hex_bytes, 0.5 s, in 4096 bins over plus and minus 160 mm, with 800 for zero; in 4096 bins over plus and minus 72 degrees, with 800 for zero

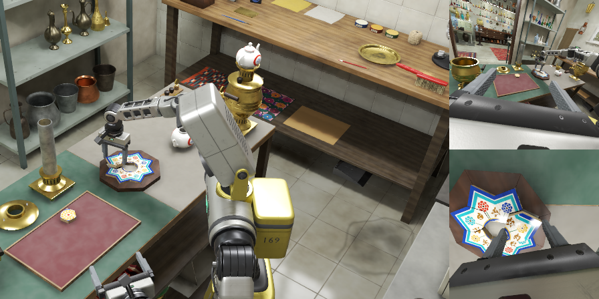R -296 1409 1749, 0 100 0, -94 0 34, 72. L -168 1124 969, -45 7 89, 89 -2 45, 110. Base. Camera 1461, 6 60 79, 100 -9 0

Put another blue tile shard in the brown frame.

7F47EF87C800800800705800800800800800800000800800800
